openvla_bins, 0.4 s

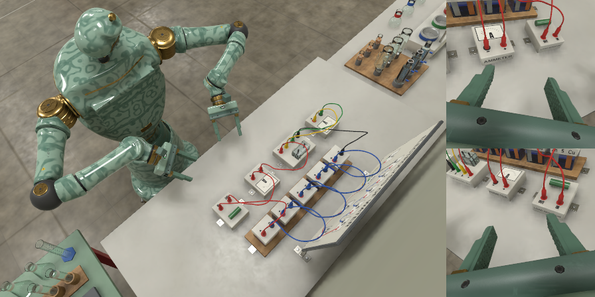R -115 73 1053, 88 35 33, -15 85 -50, 70. L 24 -50 1114, 25 96 7, -97 26 -3, 70. Base. Camera 1854, -11 -51 -85

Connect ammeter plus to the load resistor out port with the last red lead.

126 127 128 129 128 129 162 127 127 128 128 127 128 163 128 128 128
